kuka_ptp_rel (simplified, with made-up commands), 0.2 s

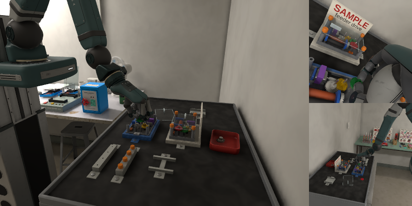R joints 15 34 130 -26 9, 539 -106 49, 12 7 -99, 92 -38 9, 0, tips 18 36 106, 19 55 108, 7 44 63. Torso joints 788. Base. Camera 711 -655 315, -21 92 -33, 97 23 1

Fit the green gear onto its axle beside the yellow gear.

; hold
